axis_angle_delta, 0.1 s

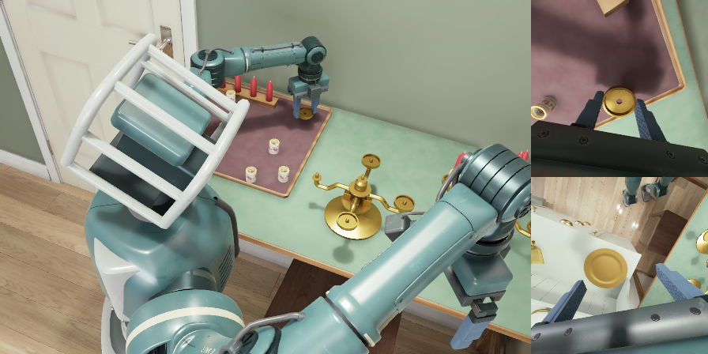R 371 -305 473, 0 0 -100, 0 100 0, 110. L 468 580 68, 0 1 -100, 97 24 1, 49. Base. Camera 58 -603 1040, 17 68 -71, 98 -20 4

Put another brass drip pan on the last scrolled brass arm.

right position: 0.0 0.0 0.0
left position: -1.0 -5.3 2.4; rotation: -0.93 -0.37 0.02 0.6; gripper: 4.4
